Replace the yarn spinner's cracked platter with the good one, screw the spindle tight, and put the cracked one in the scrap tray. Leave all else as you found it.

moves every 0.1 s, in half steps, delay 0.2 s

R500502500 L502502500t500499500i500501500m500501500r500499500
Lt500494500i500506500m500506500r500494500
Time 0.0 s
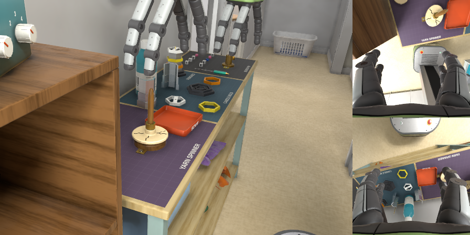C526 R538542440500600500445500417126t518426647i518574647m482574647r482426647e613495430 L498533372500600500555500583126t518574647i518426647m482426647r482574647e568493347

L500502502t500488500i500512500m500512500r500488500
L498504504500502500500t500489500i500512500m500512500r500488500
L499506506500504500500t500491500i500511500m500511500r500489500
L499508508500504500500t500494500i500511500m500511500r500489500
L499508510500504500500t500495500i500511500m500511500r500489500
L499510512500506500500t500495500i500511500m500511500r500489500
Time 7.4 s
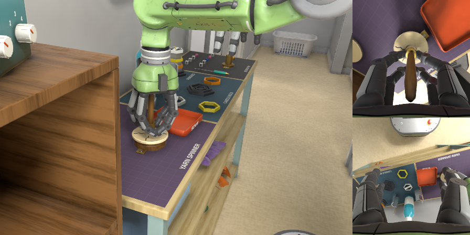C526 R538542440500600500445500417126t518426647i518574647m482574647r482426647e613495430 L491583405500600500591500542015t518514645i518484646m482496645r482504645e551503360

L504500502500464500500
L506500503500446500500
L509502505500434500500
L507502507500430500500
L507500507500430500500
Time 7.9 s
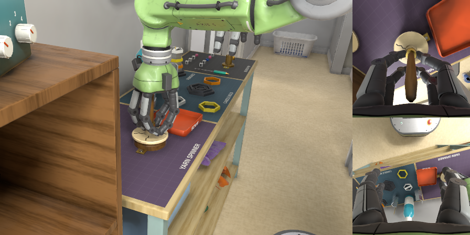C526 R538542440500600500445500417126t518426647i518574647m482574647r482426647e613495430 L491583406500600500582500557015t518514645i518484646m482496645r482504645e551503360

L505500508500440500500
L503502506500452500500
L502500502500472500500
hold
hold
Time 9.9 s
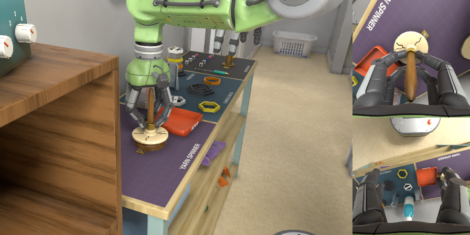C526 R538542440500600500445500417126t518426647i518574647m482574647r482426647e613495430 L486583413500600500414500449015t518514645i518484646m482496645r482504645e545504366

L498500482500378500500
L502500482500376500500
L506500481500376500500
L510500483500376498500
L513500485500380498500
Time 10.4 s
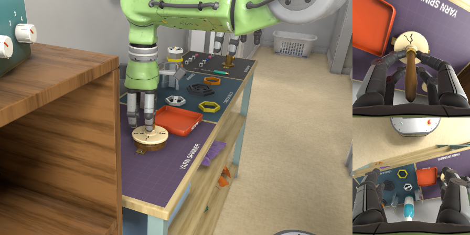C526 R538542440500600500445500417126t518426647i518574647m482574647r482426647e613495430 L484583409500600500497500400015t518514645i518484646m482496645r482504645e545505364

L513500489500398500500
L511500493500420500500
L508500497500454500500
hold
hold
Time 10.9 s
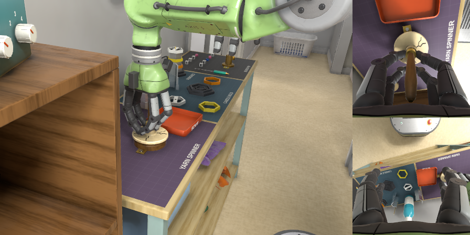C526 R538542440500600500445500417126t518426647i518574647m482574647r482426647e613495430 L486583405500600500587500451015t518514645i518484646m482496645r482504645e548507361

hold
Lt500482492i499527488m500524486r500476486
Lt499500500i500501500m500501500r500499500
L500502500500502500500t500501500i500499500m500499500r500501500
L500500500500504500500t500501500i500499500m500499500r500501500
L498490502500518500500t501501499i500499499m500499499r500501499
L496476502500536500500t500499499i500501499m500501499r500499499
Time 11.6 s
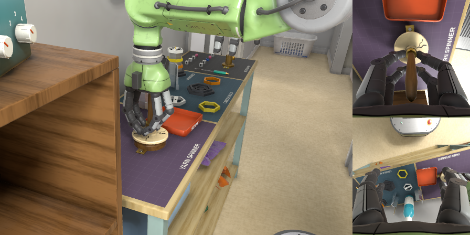C526 R538542440500600500445500417126t518426647i518574647m482574647r482426647e613495430 L487583405500600500590500456019t517517646i518482646m482494646r482506646e548507361

L493456507500566500500t500501499i500499499m500499499r500501499
L491442511500592500500i500499500
L491442513500600500500t500501501i500499501m500491501r500509501
L493452513500600500500t500499501i500501501m500491501
L497474514500606500500m500492501r500508501
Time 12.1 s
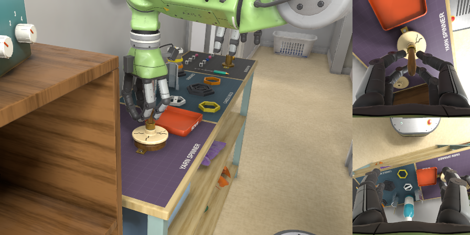C526 R538542440500600500445500417126t518426647i518574647m482574647r482426647e613495430 L485574407500600500561500421021t518518645i518481646m482492645r482508645e547506362

L502492516500614500500t500500501m500496501r500504501
L504500518500618500500m500498501
L508500517500618500500
L512500515500618500500r500501500
L513502511500616500500
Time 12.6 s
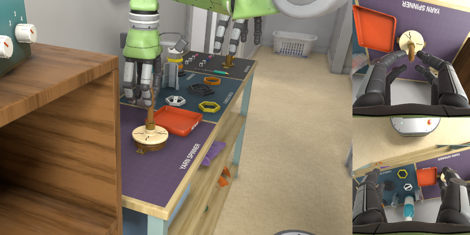C526 R538542440500600500445500417126t518426647i518574647m482574647r482426647e613495430 L484568411500600500468500405021t518518647i518482646m482483646r482517646e546503364

L515502509500618500500
L518502504500618500500
L518502500500618500500
L518502498500616500500
L518502494500618500500
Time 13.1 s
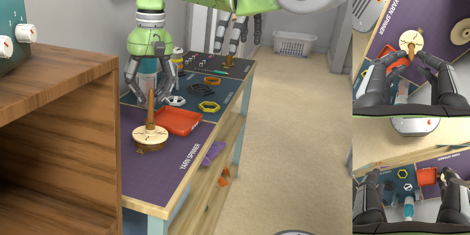C526 R538542440500600500445500417126t518426647i518574647m482574647r482426647e613495430 L488568414500600500401500483021t518518647i518482646m482482647r482518646e547502365

L517500490502618500500
L515500486502618500500
L513502485500616500500
L508502483500616500500
L504502483500618500500
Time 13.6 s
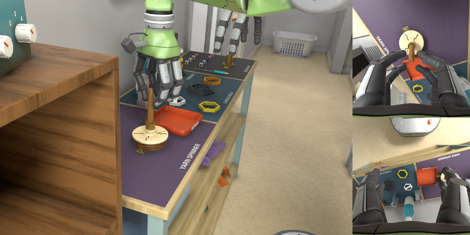C526 R538542440500600500445500417126t518426647i518574647m482574647r482426647e613495430 L492568412500600500438500579021t518518647i518482646m482482647r482518646e550501362

L500502482500618500500
L496502482500618500500t501496500i500502500m500503500r500497500
L492500485500618500500t501494500i500505500m500505500r500495500
L490502485500616500500t500494500m500505500
L489500489502606500500t500494500i500505500m500505500r500495500
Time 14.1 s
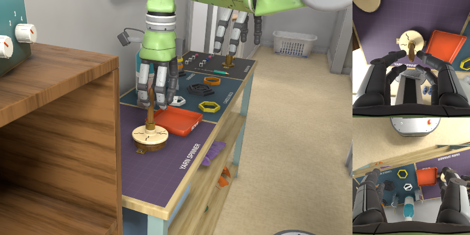C526 R538542440500600500445500417126t518426647i518574647m482574647r482426647e613495430 L492568408500600500540500592020t518517647i518482646m482483647r482518646e552500360

L489502491500590500500t500499500i500505500m500505500r500495500
L493502495500554500500i500501500m500505500r500495500
L498502498500522500500m500506500r500495500
Lm500506500r500495500
Lt500497499i500502500m500502500r500497500
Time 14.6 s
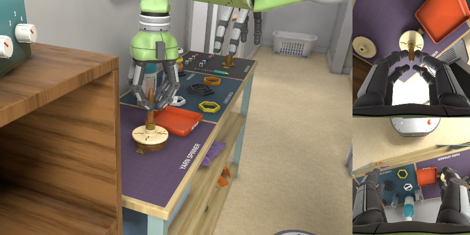C526 R538542440500600500445500417126t518426647i518574647m482574647r482426647e613495430 L490568405500600500594500534011t519513648i518487647m482489647r482511647e551498360

L502502500500500500500t500485493i500520491m500517490r500483491
Lt500477488i500531483m500528481r500472482
L500500498500502500500
L502500498500496500500t499478489i500531483m500527483r500473483
L506500501500466500500t499477488i500532482m500528482r500472482
L510500503500432502500t499474486i500536478m500532478r500468478
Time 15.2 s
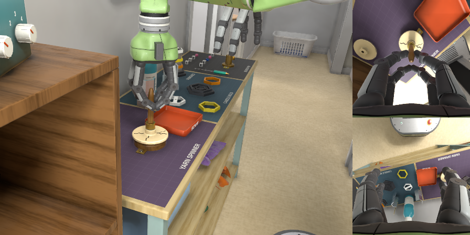C526 R538542440500600500445500417126t518426647i518574647m482574647r482426647e613495430 L490568405501600500596499529007t519511646i518488646m482496645r482505646e551498360

L513500507500404502500t500471483i500540473m500536473r500464473
L513500511500386500500t500468480i500543469m500539469r500461469
L511500513500378500500t500466477i500546464m500542464r500458464
L508498515500376500500r500458465
L504498518500376500500
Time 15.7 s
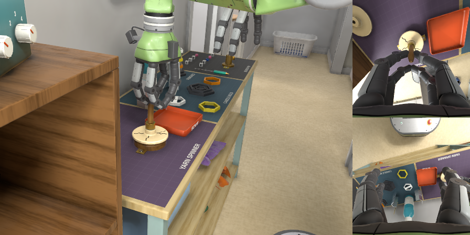C526 R538542440500600500445500417126t518426647i518574647m482574647r482426647e613495430 L492568407500600500559500580006t518511646i518488646m482496645r482505645e552500360

L500498518500376500500
L498498516500376500500
L493498515500376500500
L489498513500376500500
L487498511500376502500
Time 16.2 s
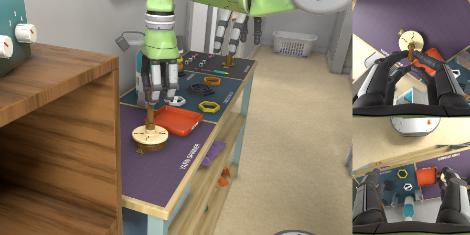C526 R538542440500600500445500417126t518426647i518574647m482574647r482426647e613495430 L492568411501600500453500588006t518510646i518489646m482496645r482505645e551502362

L485498508500378502500
L484498504500376500500
L484498500500376500500
L483498496500376500500
L485498491500378500500
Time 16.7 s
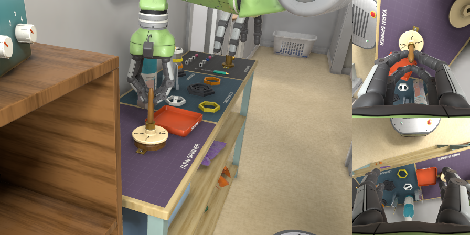C526 R538542440500600500445500417126t518426647i518574647m482574647r482426647e613495430 L489568414500600500400500507006t518510646i518489646m482496645r482505645e547503364

L487498489500378500500
L490498485498376500500
L494498484500376500500
L496498482500378500500
L500498482500378500500
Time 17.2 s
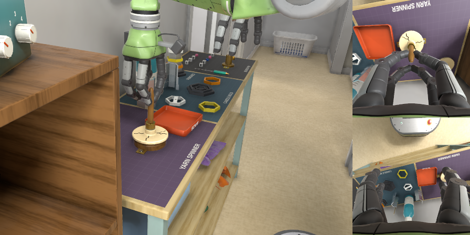C526 R538542440500600500445500417126t518426647i518574647m482574647r482426647e613495430 L485568411500600500461500408006t518510646i518489646m482496645r482505645e546504364

L504498483498376500500
L509498485498380500500
L511498487500394500500
L509498491500412502500
L505498493500446500500
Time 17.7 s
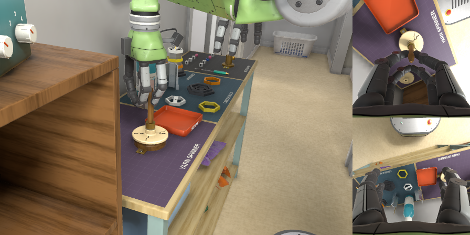C526 R538542440500600500445500417126t518426647i518574647m482574647r482426647e613495430 L485568407501600500565499424006t518510646i518489646m482496645r482505645e548506362

hold
hold
hold
Lt500482491i499527485m500525485r500476485
Lt499500500i500501500m500501500r500499500
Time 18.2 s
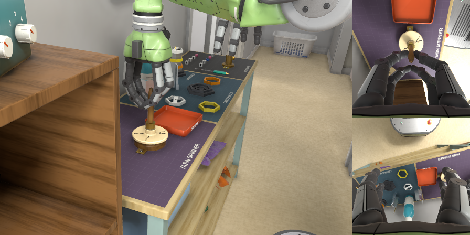C526 R538542440500600500445500417126t518426647i518574647m482574647r482426647e613495430 L487568406501600500590499457006t518510646i518489646m482496645r482505645e549507361

Lt500501500i500499500m500499500r500501500
L498498498500508502500t500501500i500499500m500499500r500501500
L496500500500536502500t500501499i500499499m500499499r500501499
L492502505500566500500t500501499i500498499m500498499r500501499
L491502511500594498500t500506499i500494499m500490500r500508500
L491502513500612500500t500507500i500495500m500490501r500509501
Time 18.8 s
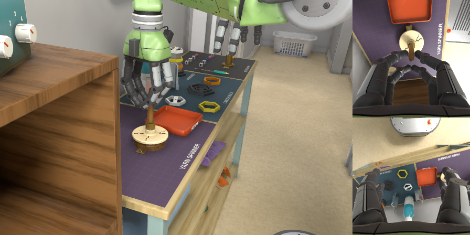C526 R538542440500600500445500417126t518426647i518574647m482574647r482426647e613495430 L486567406500600500582500442013t518514647i518486646m482493646r482508646e549506361

L496502517500622500500t500504500i500498500r500508501
L498500518500624500500t500499501i500500501m500496501
L502500518500622500500
L506500518502622500500
L510502515502622500500m500499500r500501500
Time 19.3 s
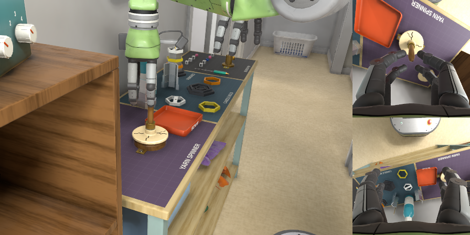C526 R538542440500600500445500417126t518426647i518574647m482574647r482426647e613495430 L484567410500600500491500400022t518519647i518482646m482483647r482517646e546504364

L513502513500624500500
L517502510500624500500
L519500506500624500500
L518500502500622500500
L520502498500622500500
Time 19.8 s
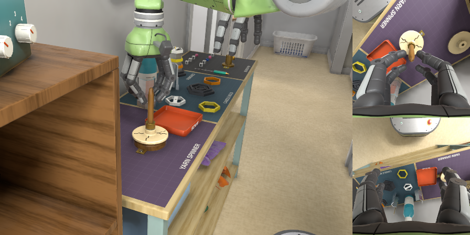C526 R538542440500600500445500417126t518426647i518574647m482574647r482426647e613495430 L487567413500600500411500454020t518518647i518482647m482482647r482518646e546503365

L520502496502622500500
L517502492502622500500
L515500488500622500500
L513502485500622500500
L508502481500622500500
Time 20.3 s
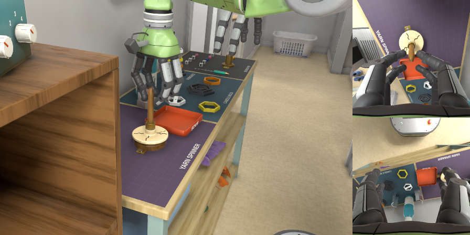C526 R538542440500600500445500417126t518426647i518574647m482574647r482426647e613495430 L491567413500600500427500569020t518518647i518482647m482482647r482518646e550502363

L504502480500622500500
L500500482500622500500
L496502482500622500500t500496500i500503500m500503500r500498501
L492502483500622500500t500494500i500506500m500505500r500496501
L490500485502620500500t500494500m500505500r500495500
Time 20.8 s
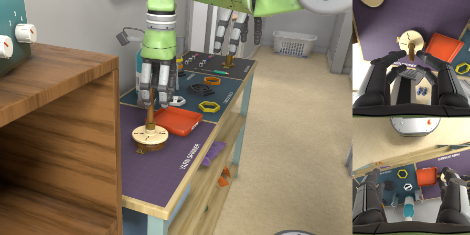C526 R538542440500600500445500417126t518426647i518574647m482574647r482426647e613495430 L493567408500600500530500595020t518518647i518482647m482482647r482518646e552501360

L489502489502606500500i500506500m500505500r500494500
L489502493500586500500t500500499i500503500m500505500r500494500
L494502497500552500500t500500499i500501499m500505500r500494500
Lm500505500r500494500
L500500500500504500500m500505500r500494500
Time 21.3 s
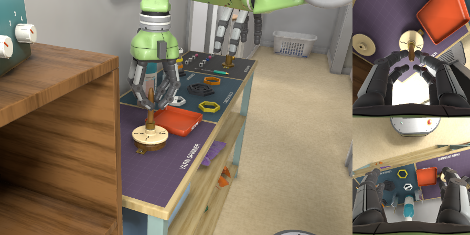C526 R538542440500600500445500417126t518426647i518574647m482574647r482426647e613495430 L490567405500600500592500538011t519513648i518487648m482488647r482512647e552499359

Lt500493497i500510496m500509496r500491495
Lt500480490i500529485m500526484r500474483
Lt500469481i500543470m500540468r500460468
L500500500500502502500t500466478i500546465m500542464r500458464
L502500500500496502500
L506498501500468500500
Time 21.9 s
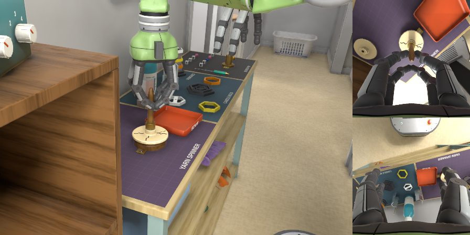C526 R538542440500600500445500417126t518426647i518574647m482574647r482426647e613495430 L490567405501600500596499529007t519512646i518489646m482495645r482505645e551499360

L511498505500434500500m500541466
L513498509500404500500
L513498513500386500500
L510496515500378500500
L508496517500376502500
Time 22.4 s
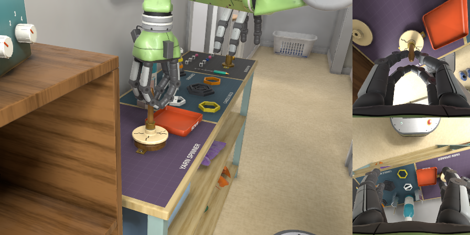C526 R538542440500600500445500417126t518426647i518574647m482574647r482426647e613495430 L492567406500600500575500566006t519511646i518489646m482495645r482504645e552500359

L502496518500376502500
L498496518500378502500
L494494517500376500500
L491494515500376502500
L487494511500378502500
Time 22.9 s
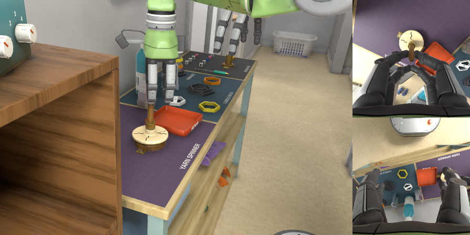C526 R538542440500600500445500417126t518426647i518574647m482574647r482426647e613495430 L493567410501600500485500599006t518511646i518489646m482495645r482504645e551502361

L485494510500378502500
L482494506500376500500
L482494502498378500500
L482494496498376500500
L483494494498376502500
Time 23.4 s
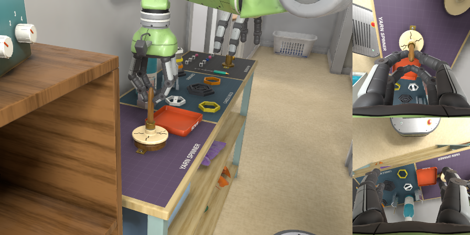C526 R538542440500600500445500417126t518426647i518574647m482574647r482426647e613495430 L489567414501600501402501518006t518511646i518489646m482495645r482504645e548503364

L485494489498378502500
L488494485498378500500
L492494483500376500500
L494494482500378500500
L500494480498378500500
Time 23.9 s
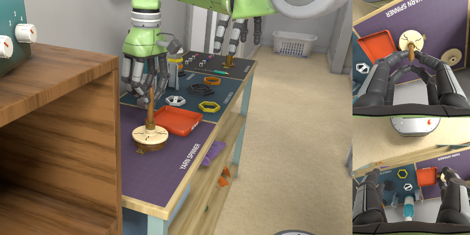C526 R538542440500600500445500417126t518426647i518574647m482574647r482426647e613495430 L485567412500600500441500419006t518511646i518489646m482495645r482504645e546504364

L504494482498378498500
L508494481500376498500
L510494483500378500500
L513494487500394500500
L511494491500412500500
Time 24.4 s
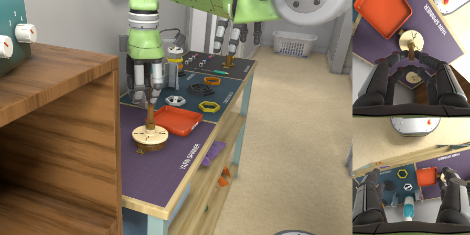C526 R538542440500600500445500417126t518426647i518574647m482574647r482426647e613495430 L485567407500600500547500412006t518511646i518489646m482495645r482504645e547506362

L508496495500448498500
hold
hold
L500494500502500500500
hold
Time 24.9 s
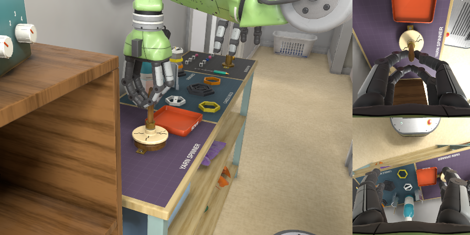C526 R538542440500600500445500417126t518426647i518574647m482574647r482426647e613495430 L487567405500600499590500457006t519511646i518489646m482495645r482504645e549507361

Lt500475485i500537475m500533476r500466475
L502498500t500491496i500514494m500513494r500487494
L502500500502502500500t500501500i500499500m500500501r500500501
Lt500501500m500499500r500501500
L502502498500506500500t500501499i500498500m500499499r500501499
L498502502500534500500t500501500i500498500m500499499r500501499
L494502505500566500500t500504500i500495500m500494500r500506500
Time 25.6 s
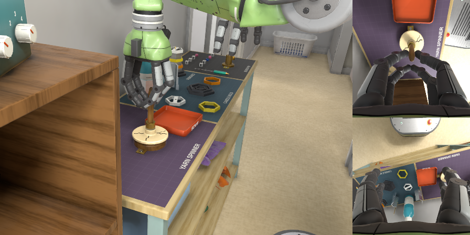C526 R538542440500600500445500417126t518426647i518574647m482574647r482426647e613495430 L486567405500600500590500456011t519514646i518487647m482493646r482506646e549507361

L493502509500594500500t500505501m500491501r500509501
L493504513500612500500t500504500i500497500r500509501
L494502517500620500500t500501500m500494501
L496500518500622500500t500499500r500504500
L502500518500624500500r500502500
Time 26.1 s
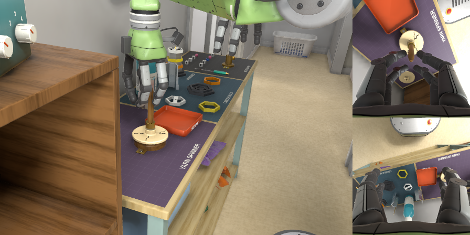C526 R538542440500600500445500417126t518426647i518574647m482574647r482426647e613495430 L485567407500600500555500417020t519518647i518482647m482486646r482513646e547506362

L508502517500622500500
L512502515500622500500
L513500513500622500500
L515500511500624500500
L517502506500622500500
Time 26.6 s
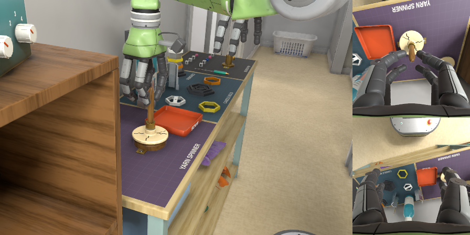C526 R538542440500600500445500417126t518426647i518574647m482574647r482426647e613495430 L485567412500600500440500420020t519518647i518482647m482482647r482518646e546504365

L520502502500622500500
L520500498502622500500
L520502494502622500500
L517502492500622500500
L515502488500624500500
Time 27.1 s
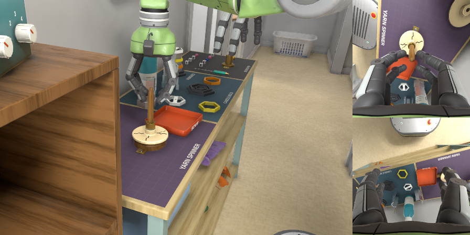C526 R538542440500600500445500417126t518426647i518574647m482574647r482426647e613495430 L489567414500600500400500509020t519518647i518482647m482482647r482518646e548503364

L513500485500622500500
L508500483500622500500
L504500482500622500500
L500502482500622500500
Re500502500 L496502480500624500500t500497500i500503500m500503500r500498500e503486492
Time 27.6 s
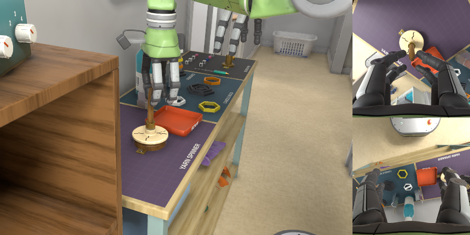C526 R538542440500600500445500417126t518426647i518574647m482574647r482426647e613495430 L493567410500600500475500597020t519518647i518482647m482482647r482518646e552503361

L492502483502622500500t500495500i500505500m500505500r500495500
L490502485500620500500t500495500i500505500m500505500
L489502489500606500500t500495500i500506500m500505500r500495500
L489502493500584500500t500499500i500506500m500505500r500495500
L494500497500550500500i500501500m500505500r500495500
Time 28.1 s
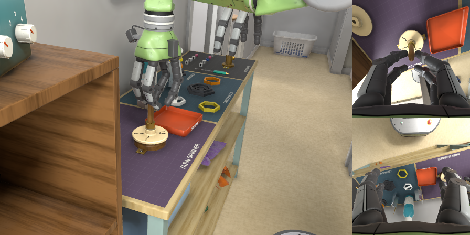C526 R538542440500600500445500417126t518426647i518574647m482574647r482426647e613495430 L492567406500600500576500565012t519514647i518486647m482486647r482514646e552500359

L500502498500520500500t500500499i500500499m500505500r500495500
Lm500506500r500495500
Lt500499500i500503499m500502500r500497500
L500500500t500486494i500522490m500518490r500482490
L500500500500502500500t500473485i500539476m500534475r500466476
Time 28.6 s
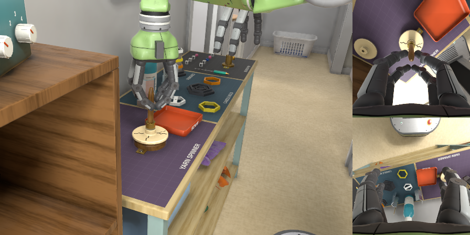C526 R538542440500600500445500417126t518426647i518574647m482574647r482426647e613495430 L490567405500600500596500529012t519514647i518486647m482492647r482508647e552499359

Lt500466477i500548463m500543462r500457463
L502500500500496500500m500542464r500459465
L506498503500466500500r500459465
L511498505500432502500t500467479
L513498509500404502500r500459466
